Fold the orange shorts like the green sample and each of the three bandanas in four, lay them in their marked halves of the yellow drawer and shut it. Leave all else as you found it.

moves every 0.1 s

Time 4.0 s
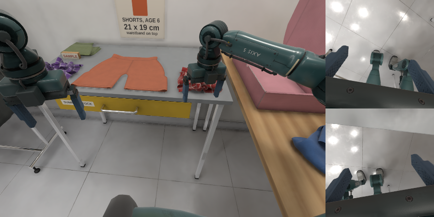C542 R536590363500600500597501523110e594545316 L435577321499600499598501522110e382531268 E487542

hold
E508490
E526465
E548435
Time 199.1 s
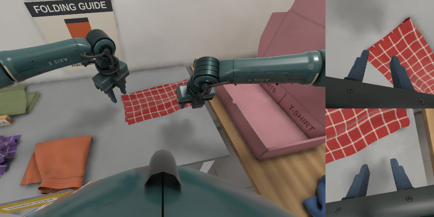C550 R525612347494594534598500518040e597540305 L461609355499600508557494582040e403548302 E500550

B503505482
B503506483
B502506484
R500500500 B502505484
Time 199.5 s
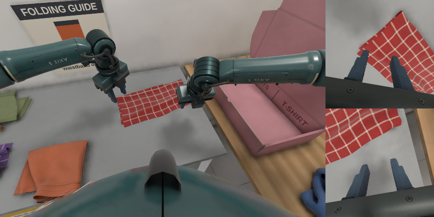C550 R525612347494594534598500518040e597540304 L461609355499600508557494582040e403548302 E500550

B502504485
B502504486
B502504488
B502503489
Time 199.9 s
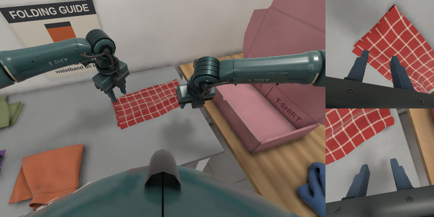C550 R525612347494594534598500518040e597540305 L461609355499600508557494582040e403548302 E500550

B501503491
B501502493
B501502495
hold
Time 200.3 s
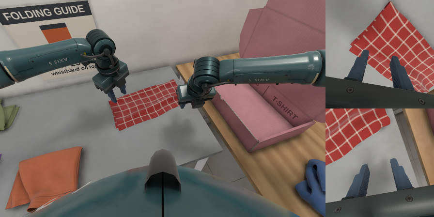C550 R525612347494594534598500518040e597540305 L461609355499600509557493582040e403548302 E500550

B500500499
L500500500 B500500499
B500501497
B501502496
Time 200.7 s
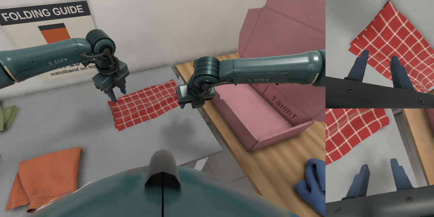C550 R525612347494594534598500518040e597540305 L461609355499600509557493582040e403548302 E500550

B501502495
B501502494
B501502492
B501502492
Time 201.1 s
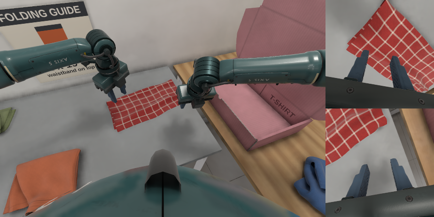C550 R525612347494594534598500518040e597540305 L461609355499600509557493582040e403548302 E500550

B501502492
B501503492
B502503492
B501502492
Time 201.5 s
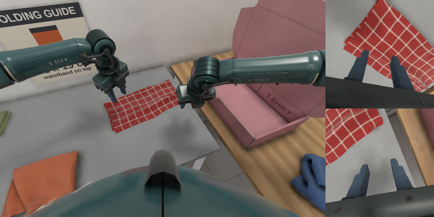C550 R525612347494594534598500518040e597540305 L461609355499600509557493582040e403548302 E500550

B501502493
B501502495
B501501497
B499497509
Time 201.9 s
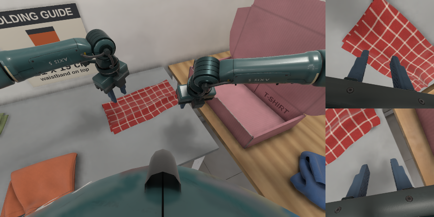C550 R525611347494594534598500518040e597540305 L461609355499600509557493582040e403548303 E500550

B498494519
B498494517
hold
hold
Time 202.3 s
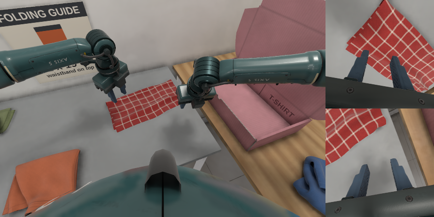C550 R525612347494594534598500518040e597540305 L461609355499600509557493582040e403548303 E500550

hold
hold
hold
hold
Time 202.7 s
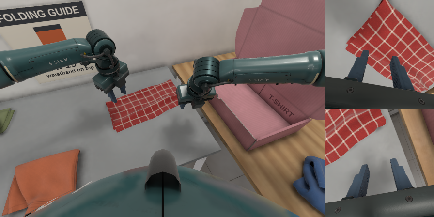C550 R525612347494594534598500518040e597540305 L461609355499600508557493582040e403548302 E500550

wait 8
B500500501
B499499504
B499498507
B499497509
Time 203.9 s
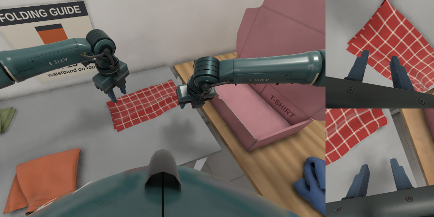C550 R525612347494594534598500518040e597540305 L461609355499600509557493582040e403548302 E500550

B499497507
L501500502500501500500 B500501497
R498500501501499500500 L503501507501503501500
R496501502502498501500 L506502515502505503500
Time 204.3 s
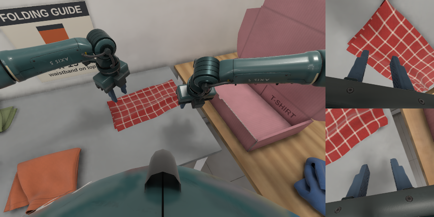C550 R524611347494594534598500518040e597540305 L462609356499600509558493581040e404548303 E500550

R493502502504496501500 L508503522502507504500
R492502503505495501500 L512503526503510505500
R489503504505495501500 L512505529504511506500
R488504505505495502500 L512506529505512506500
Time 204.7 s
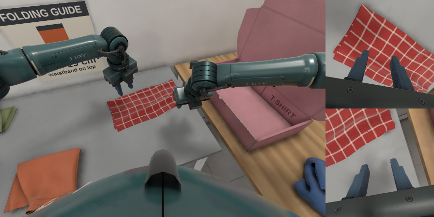C550 R521612348490591539597500525040e596542305 L466611367493599514569495572040e415548308 E500550

R486505506505495502500 L512507527505512506500
R486505506506495502500 L511508524504512506500
R484505506506494501500 L510508522504512506500
R484506506505494501500 L510509519504512506500
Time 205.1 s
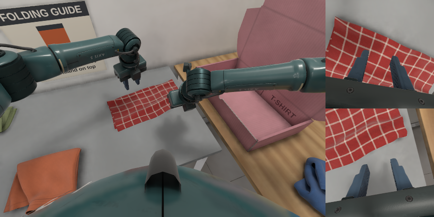C550 R515615350484588546595500532040e593544306 L471614377488597521581498559040e426549312 E500550

R483507507505495502500 L509509516504511505500
R482508506505496502500 L509509513503509504500
R481509506504497501500 L508510512502506502500
R479510508503497501500 L508512511501503501500
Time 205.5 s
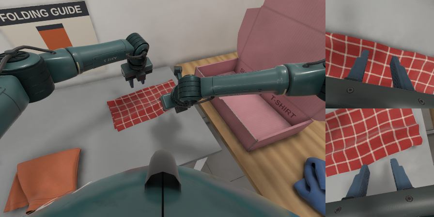C550 R507618353480584550593500538040e587548308 L475618384485595527588500547040e434551313 E500550

R477511509502497501500 L507513509501502500500
R476512508502498501500 L507513507501502500500
R476512508503498501500 L505513506500502500500
R479512507503498501500 L504512504500502500500
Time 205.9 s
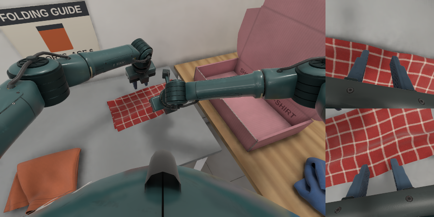C550 R497623357477582552591500541040e578552311 L477624387486595527590501544040e441554313 E500550

R484509506 L504509503
R489506503501499501500 L502506501500501500500
L501503501
hold
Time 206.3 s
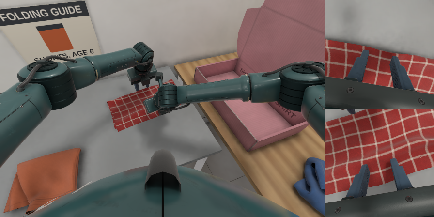C550 R492626358475581553590500543040e574555311 L478627388486595528590500543040e444555313 E500550

R500500500
hold
L500501500
R499502501 L500502500
R499505501 L500505500499500499500
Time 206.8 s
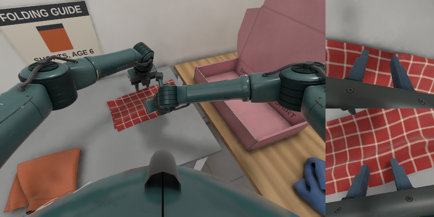C550 R492626359475581553591500542040e574555311 L478627388487595528590500543040e444556313 E500550

R498509500 L500508500498500499500
R497510500 L500510500498500499500
R497510501 L501510500498500499500
R498509501 L500509500498500499500
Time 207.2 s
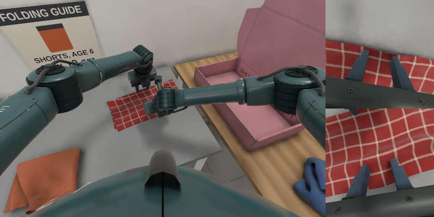C550 R491630359475581553591500543040e572558311 L478631388488596525590500543040e447558312 E500550

R498508500 L501507500
R499505500 L500505500500500499500
R499502500
hold
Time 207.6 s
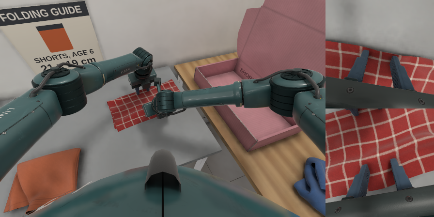C550 R490632359475581553591500542040e571559311 L479633388489596524590499543040e448559312 E500550

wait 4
L499500501
hold
hold
hold
L500502500
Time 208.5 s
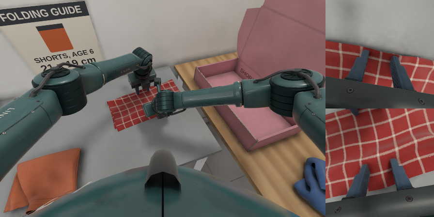C550 R490632359475581553591500542040e571559311 L478633388489596524590499543040e448559312 E500550

R500502501 L500503501
L500504501
L500504501
L500504501
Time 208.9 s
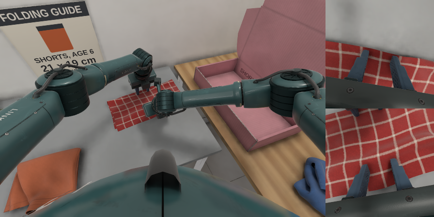C550 R490632359475581553591500543040e571559311 L478634388489596524590499543040e450560312 E500550

R500503501 L499504501
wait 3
R500503501
hold
hold
R500503501500500499497 L500505501500500500497
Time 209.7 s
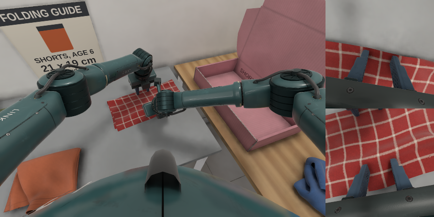C550 R490632359474581553590501543040e571559311 L478634389489596524590500543040e450560312 E500550

L500504501500500500508
R500503502499500499497 L500504500500500499508
hold
R501503502500500499497 L499505500499500500508
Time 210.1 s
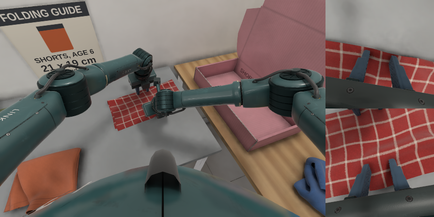C550 R490632359475581553590500543034e570559311 L478634389489596524590500543037e451560312 E500550

hold
R501504501500500500497 L500504500500500500497
hold
R501504501500501499497 L500504500500500499497
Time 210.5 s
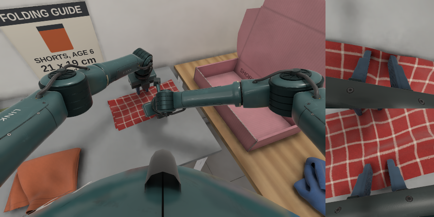C550 R490632359474581553590500543029e571559311 L478634389489596524590500543033e451560312 E500550

hold
R502504502499500499497 L500505500500500500497
hold
R502504502500501499497 L500504500500500500497
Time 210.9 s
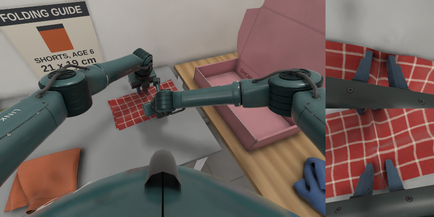C550 R489632360474581553590500544023e570559311 L478634389488596524590500543027e451560312 E500550

R502504501500501499500
R502504501500500500497 L500505500500500499497
hold
R502504502499501499497 L501504500499500500497
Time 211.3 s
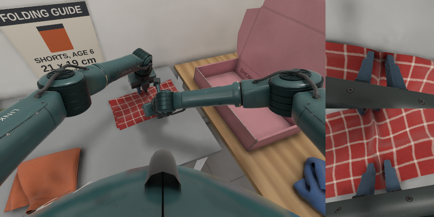C550 R489632360474580553590501543017e570559311 L478634389489596524590500543022e451560312 E500550

hold
R502504502500500499497 L501505500500500499497
hold
R502504501499501499497 L500504500500500500497
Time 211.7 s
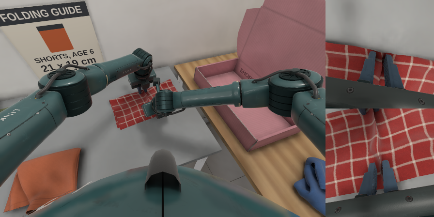C550 R489632360474581553590500544012e570559311 L478634389489596524590500543017e451560312 E500550

R502504501499501499500
R502504502500500499497 L500505500500500500497
R502504501500500500500
L500504500499500499497
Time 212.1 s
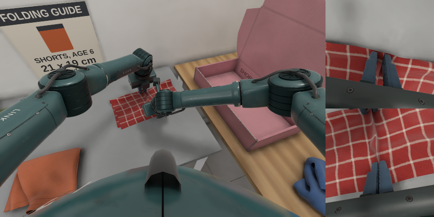C550 R489632360474581553590500543002e570559311 L478634389489596524590500543012e451560312 E500550

R501505501
L501505500500500500497
hold
L501505499
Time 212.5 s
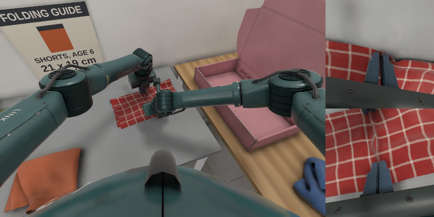C550 R489632360474580554590500543002e570559311 L478634389489596524590500543005e451560312 E500550

R502504501
hold
R501505501 L500505500499500499496
hold
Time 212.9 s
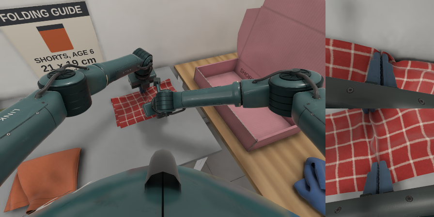C550 R490632360474580553590500543002e570559311 L478634389489596524590500543002e451560312 E500550

L500505500
hold
L500504499
L500504499500500500508
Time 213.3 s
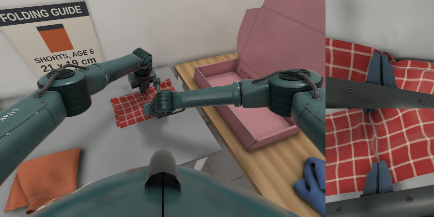C550 R489632360474580554590500543002e570559311 L478634389489597524590500543002e451560312 E500550

hold
L500504500
hold
hold
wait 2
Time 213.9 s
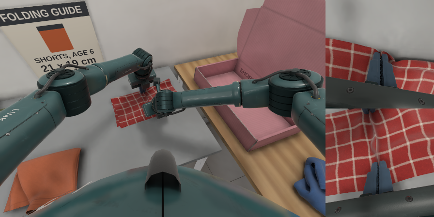C550 R489632360474580554590500543002e570559311 L478634389489596524590500543002e450559312 E500550

R502504501499501499497 L500504500499500500492
hold
R501504501
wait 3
R501502501 L500502500
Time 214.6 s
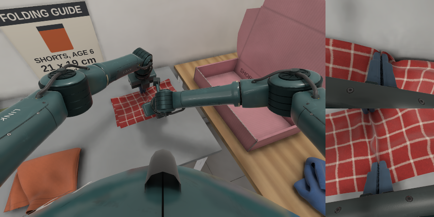C550 R490632360475581553590500543002e570559311 L478634389489597524590500543002e451559312 E500550

R501500501 L500499500
R501495501 L500495500
R501491501 L500490500
R500487500 L500487500500501500500
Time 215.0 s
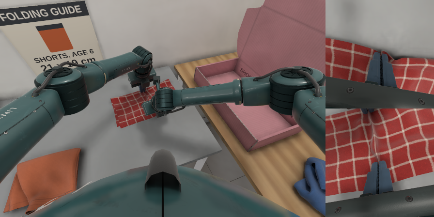C550 R490630360475581553591500543002e570557311 L478632388489597523590500543002e449558312 E500550

R500487500 L500486500
R500486501 L500486500
R500487500 L500486499
R499488500 L500486500
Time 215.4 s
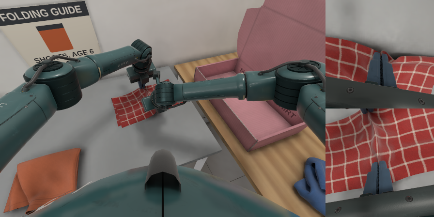C550 R490625360475581553590500543002e572554312 L478626388489597523591500542002e446555313 E500550

R500489500 L500488500
R500492500 L500491500
R500494500 L500494500
L500497500
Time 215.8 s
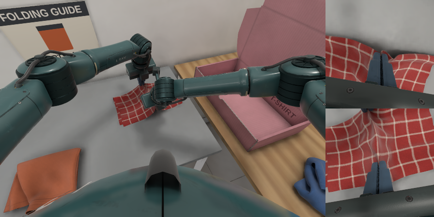C550 R490621360475581553590500543002e572552312 L478622388489597523591500542002e444553313 E500550

hold
L500500500
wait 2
R500502500 L500503500
R500505500 L500506500
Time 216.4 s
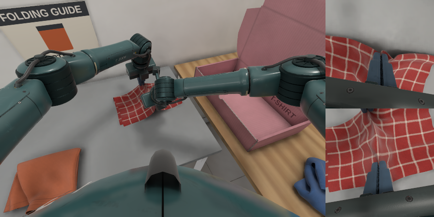C550 R490621360475581553591500543002e572552312 L478622388489597523591500542002e444553313 E500550

R500509500 L500510500499500499500
R499511500501500501500 L500512500
R499513499 L500514500
R500514499502499501500 L500516500499500500500
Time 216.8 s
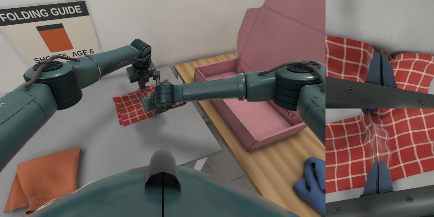C550 R490626359475580554590500543002e572555312 L478627388490597522591500542002e446555313 E500550

R500514500 L500515501
R500513500501500501500 L501513501499500500500
R499509500 L500511500
R500506500 L499508499
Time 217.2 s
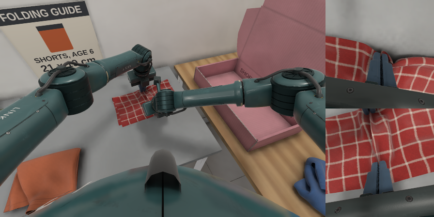C550 R489631360474579555590500543002e571558311 L478632389490597521590500543002e452558312 E500550

R500504500
L499504500499500500500
R500500500501500500500
L501500500
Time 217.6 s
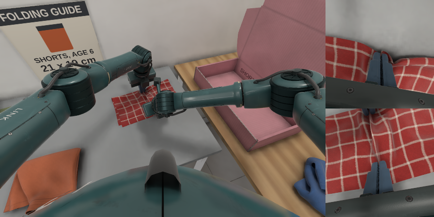C550 R489631359474579556590500543002e571559311 L478633388490597520590500543002e453559311 E500550

hold
hold
R500499500501500501526
R499498501502500501500
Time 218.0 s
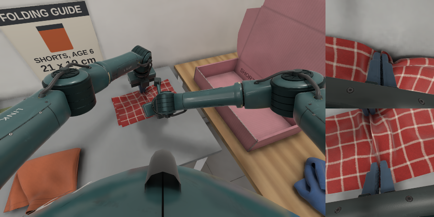C550 R490631359473578556590500543010e571559310 L478633388490597520591500543002e453559311 E500550

R498498503503500501500
R498498505504500502500
R497499508504500502500
R496500510504500502500
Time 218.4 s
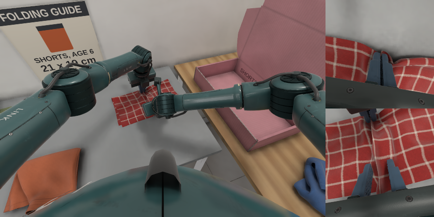C550 R489630362471575560590500543028e571560310 L478633388490597520590500543002e453559311 E500550

R495500509503500501500
R496500507502500501500
hold
R500500502
